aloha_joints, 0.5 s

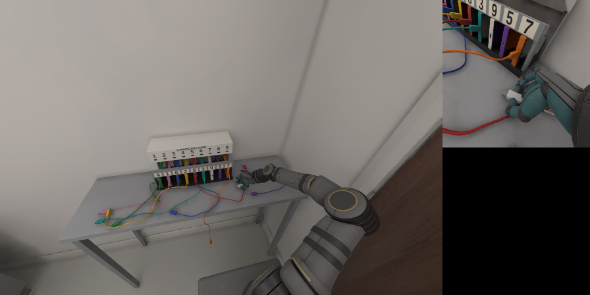R joints 73 56 62 102 -11 29 -29, 515 -65 860, -10 41 -91, 97 23 0, 5, tips 15 26 90, 17 50 92, 6 36 59. Torso joints 515. Base. Camera 25 140 1503, 79 -17 -59, -21 -98 0
[1.268, 0.984, 1.074, 1.786, -0.194, 0.499, -0.502, 0.06, 0.015, 0.026, 0.090, 0.017, 0.050, 0.092, 0.006, 0.036, 0.059, 0.515, 0.000, 0.000, 0.000]

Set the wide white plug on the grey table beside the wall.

[1.298, 0.935, 1.121, 1.737, -0.164, 0.594, -0.491, 0.00, 0.015, 0.030, 0.088, 0.016, 0.044, 0.089, 0.006, 0.036, 0.054, 0.515, 0.000, 0.000, 0.000]
